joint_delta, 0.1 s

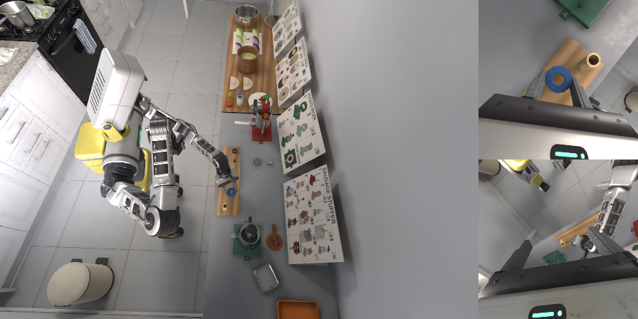R joints 121 40 -75 124 -50 103 -58, 260 -120 380, 0 1 -100, 50 87 1, 110. L joints 47 -12 -52 66 37 -74 162, 484 -175 68, 20 -46 -86, -95 -31 -6, 47. Torso joints 470. Base. Camera 436 -575 1161, 9 47 -88, 99 -14 3

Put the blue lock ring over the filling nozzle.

R500500499501499499501500 L502594484644511459434490 B500500500
